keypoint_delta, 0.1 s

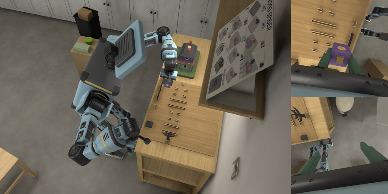R -74 1249 530, 1 100 1, -25 1 -97, 110. L 149 1407 1070, 0 100 -1, -96 0 28, 42. Base. Camera 1634, -1 83 56, 100 1 0

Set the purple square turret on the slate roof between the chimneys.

R500500500500500500500500500 L525484546510500498490500504 B500500500
